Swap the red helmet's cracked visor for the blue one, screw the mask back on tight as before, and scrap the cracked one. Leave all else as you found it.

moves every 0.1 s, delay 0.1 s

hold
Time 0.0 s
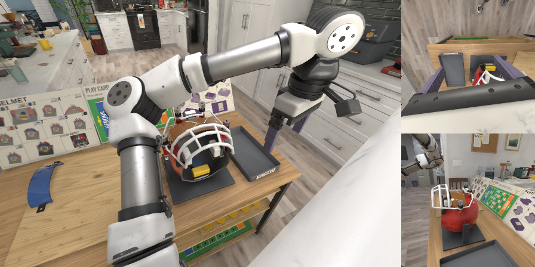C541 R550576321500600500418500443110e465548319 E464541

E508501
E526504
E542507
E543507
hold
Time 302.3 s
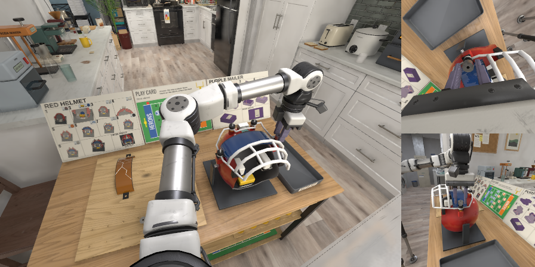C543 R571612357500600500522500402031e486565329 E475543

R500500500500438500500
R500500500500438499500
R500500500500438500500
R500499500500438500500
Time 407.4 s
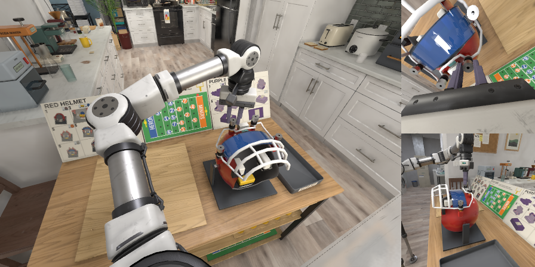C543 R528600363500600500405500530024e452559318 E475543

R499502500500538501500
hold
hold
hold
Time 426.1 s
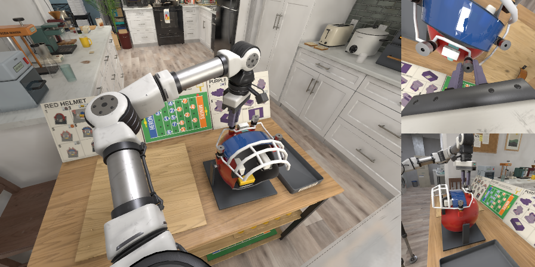C543 R528601363500600500431500427023e452558318 E475543

R499500500499562500500e500497499
R500500500499561501500
R500500500500561500510
R500500500500562500509
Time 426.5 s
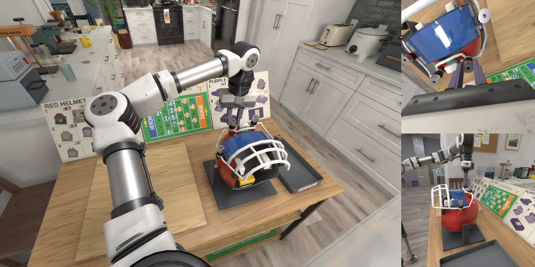C543 R528601363500600500400500507022e452559318 E475543

R500500500500558500500
R500500500500537501500
hold
R500501500500502500500
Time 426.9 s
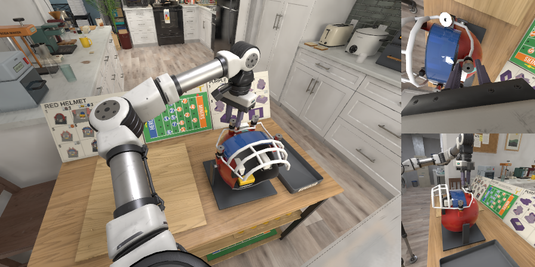C543 R528601363500600500433500574031e452562319 E475543

hold
hold
hold
R500499500500476500500
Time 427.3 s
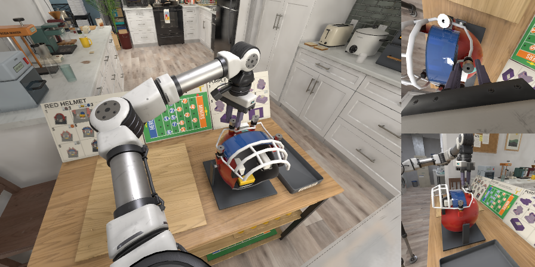C543 R528601363500600500433500574031e452563319 E475543

R500499500500451500500
R500499500500439500500
R500500500500439500500
R500500500500439500500
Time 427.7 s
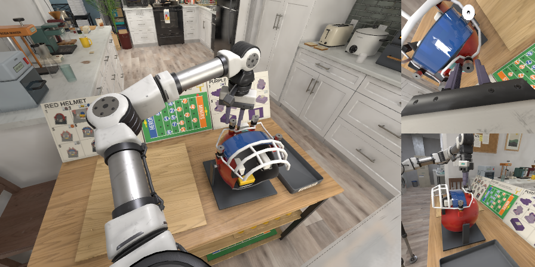C543 R528601363500600500402500518031e452560319 E475543

R500500500500438500500
R500500500500438500500
R500500500501438500500
R500500500501439500500
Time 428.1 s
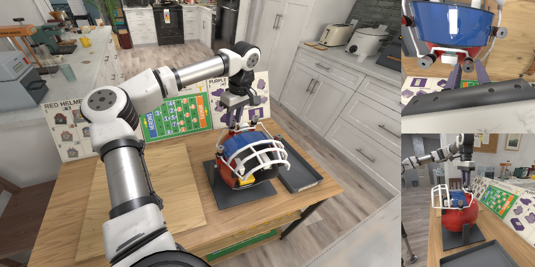C543 R528601363500600500424500435031e452555317 E475543

R500499500500439499500e501481493
R500500500500439499500e500490496
R500499500500438500500e500498499
R500500500500438500500
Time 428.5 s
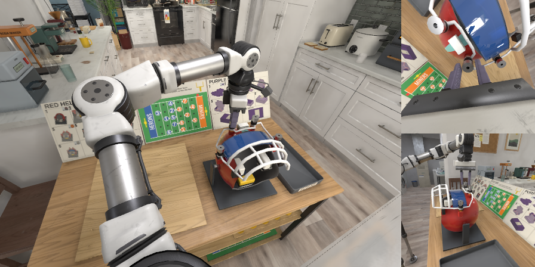C543 R528601363500600500501500400031e452549315 E475543

R500500500500439500500e500500500
R500500500501439500500e499501500
R500500500501439500500e500500500
R500500500500438500500e500500500
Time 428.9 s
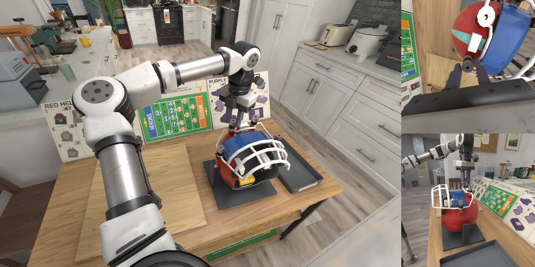C543 R528601363500600500578500437031e452549315 E475543

R500500500500438500500e500500500
R500500500500438500500e499504501
R500500500500439500500
R500500500500439500500e500499500
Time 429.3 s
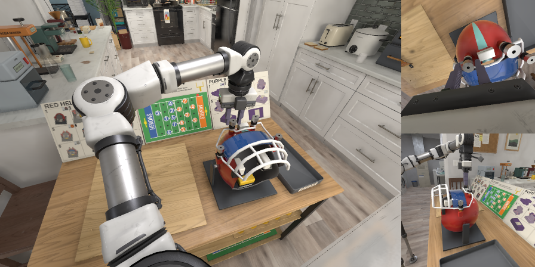C543 R528601363500600500598500521031e452549315 E475543

R500500500501438500500e500502501
R501500500501438500500
R500500500500439500469e500501500
R500499500500439500500e500500500
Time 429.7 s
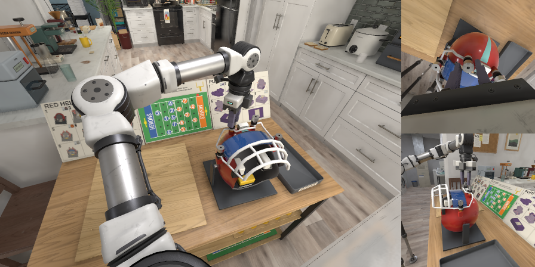C543 R528601363500600500546500589031e452548315 E475543

R500501500500442500500
R500500500500463500500
R500499500500485500500
hold
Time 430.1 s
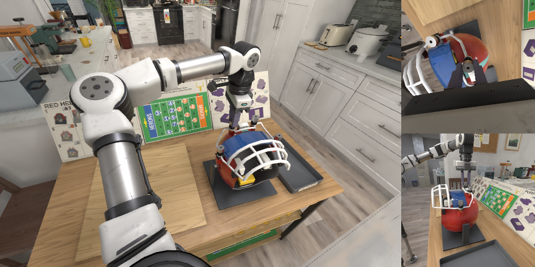C543 R528601363500600500483500599024e453547314 E475543

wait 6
R500498499
hold
hold
R500498499500525500500
R500499499500550500500
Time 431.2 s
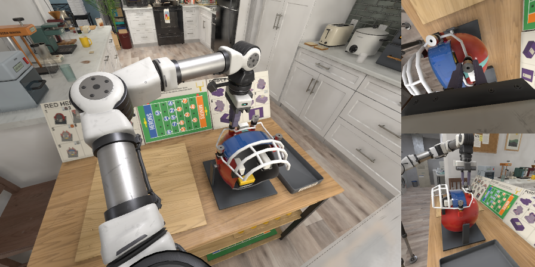C543 R528601363500600500484500599023e453546314 E475543

R500499499500562500500
R500499499499563500500e498518506
R500499499499563500500
R500499499499563500500
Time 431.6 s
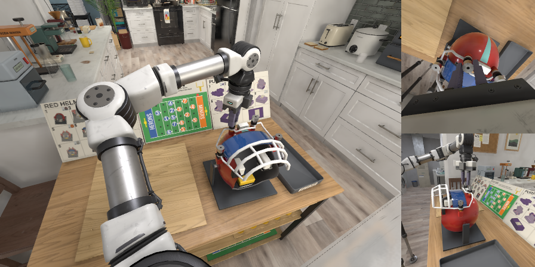C543 R528601363500600500565500576023e452552316 E475543

R500499499500563500500
R500499499500563500500
R500499499499563500500
R500499499499563500500e501502501
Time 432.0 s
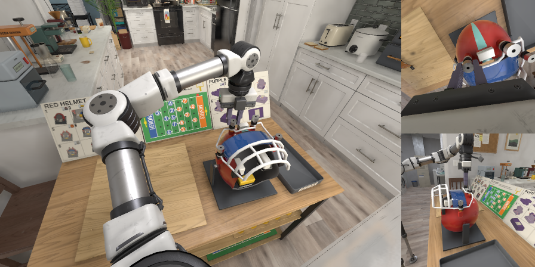C543 R528601363500600500600500496023e452557318 E475543

R500499499500563500500
R500499499500563500500
R500499499500563500500e501497500
R500499499500561500500e500492498
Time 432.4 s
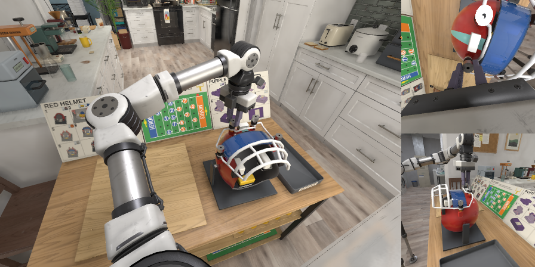C543 R528601363500600500559500419023e452560318 E475543

R500499499500552500500
R500499499500542500500
R500499499500537501500
R500499499500535501500e502500501
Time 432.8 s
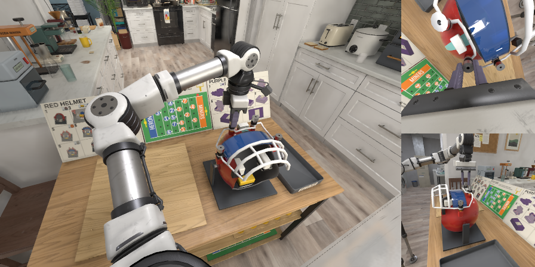C543 R528601363500600500493500400023e452559318 E475543

R500500499500493500500e500499500
hold
hold
hold
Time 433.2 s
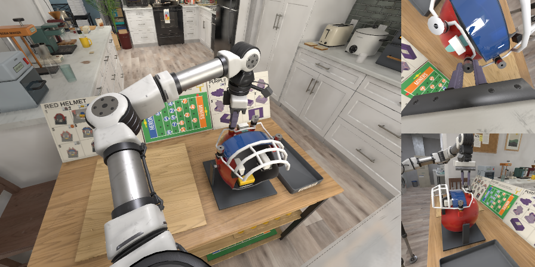C543 R528601363500600500491500400022e452559318 E475543

hold
R499500499499505500500
R499500499499512500500
R499500499499517500500
R499500499499517500500
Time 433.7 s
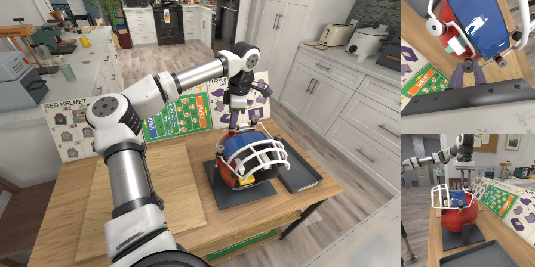C543 R528601363500600500484500401022e452560319 E475543

R499500499499511500500
hold
hold
R499500499500501500512
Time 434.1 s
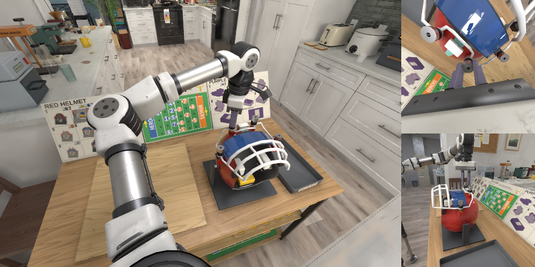C543 R528601363501600500470500405022e452561319 E475543

hold
hold
hold
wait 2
R500500501
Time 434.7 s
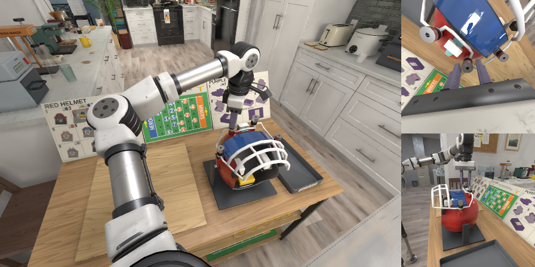C543 R528601363500600500469500405034e452561319 E475543

hold
hold
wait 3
R500501500
hold
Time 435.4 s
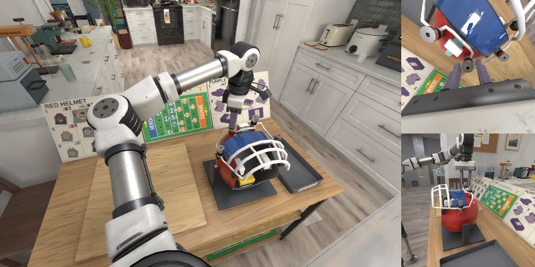C543 R528601363501600500469500405034e452561319 E475543

hold
hold
R500490500e502486497
R498480499500499501500e502475493
R485477492500489501500e489476486
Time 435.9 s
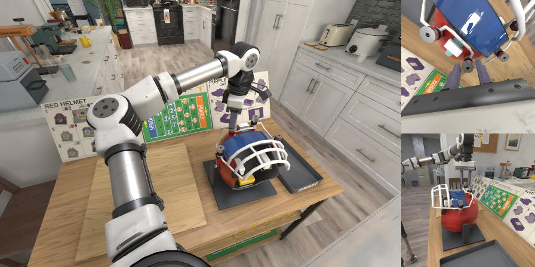C543 R528600363500600500469500405034e452559318 E475543

R471484484500478500500e473484479
R457496477500468500500
R449506473500463500500
R445512474500461500500
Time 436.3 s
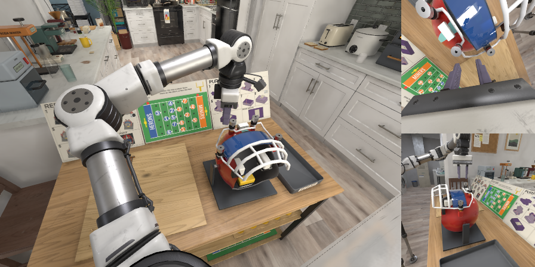C543 R517593357500600500496500400034e443551310 E475543

R443513477500461500540e454509460
R442516484500463500540e460511461
R441519492499465500540
R441521500499468500540
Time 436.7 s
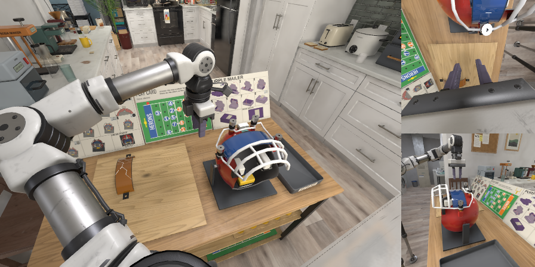C543 R494599348500600501549500413034e424553294 E475543

R442522506500471500540
R443524512500475501531
R445524517500477501500
R445524519500477500500
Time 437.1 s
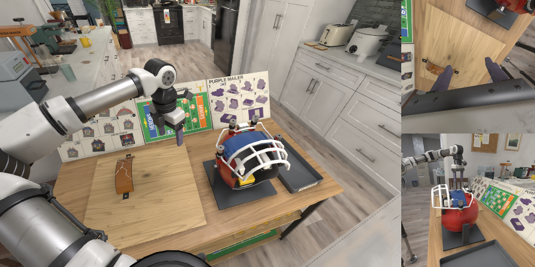C543 R470608350500600500581500441074e414557281 E475543

R445524519500477500500
R445524518500478501500
R445524519500478501500
R445525519501478501500
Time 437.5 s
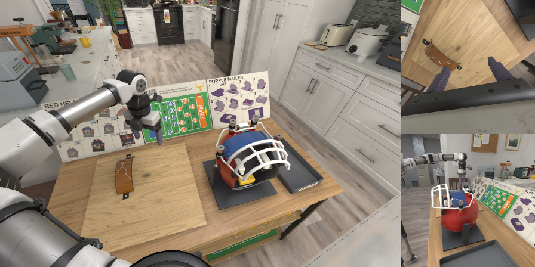C543 R447618358500600499596499471086e410561276 E475543

R446525519501478501500
R446524519501478501500
R447524519501478500500
R453527517500481500500
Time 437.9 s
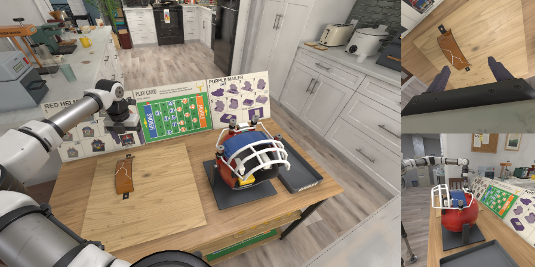C543 R425628366500600500600500503086e410567278 E475543

R461529514500484501500
R478527509501491501500
R492522504501497501500
R500512501
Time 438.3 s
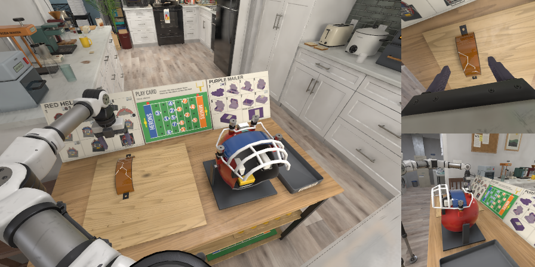C543 R409640371500600499597500525086e411574282 E475543

R501504501
hold
hold
R503508492
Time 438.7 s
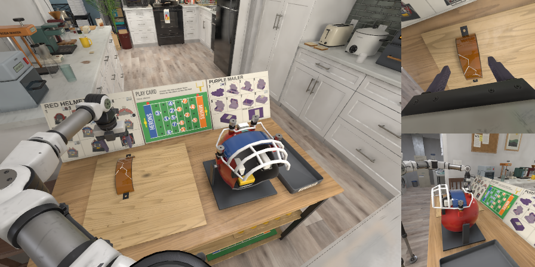C543 R408643372500600500597500525086e411576282 E475543

R505517484
R506526475
R507529473
R505530478500501500500
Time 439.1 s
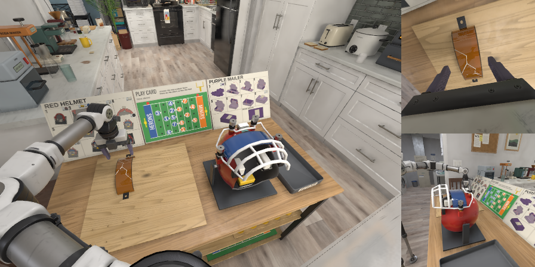C543 R411651364500600500597500525086e408578277 E475543

R503527488
R501524495
R500520498
R500512500
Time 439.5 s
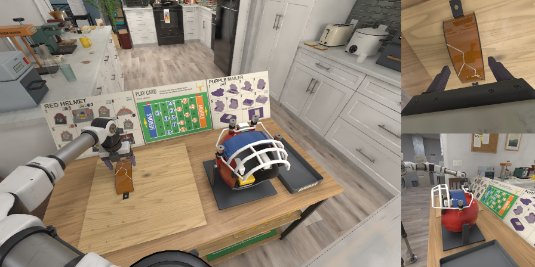C543 R412662359500600500597500524086e406583272 E475543

hold
hold
R500500500500500500460
R500500500500500500460
R500500500500500500460
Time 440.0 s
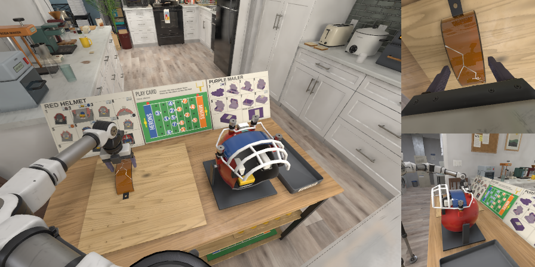C543 R412664360500600500597500524086e406584272 E475543

R500500500500500500460
R500500500500500500490
R500499500500500500490
R500499500500500500490
hold
R500500500
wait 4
R500488500e499499497
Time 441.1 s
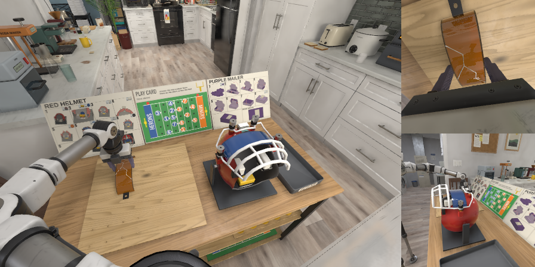C543 R412664360500600500597500524069e406584272 E475543

R500475500e499491497
R499457500
R500445500
R501437500500500499500
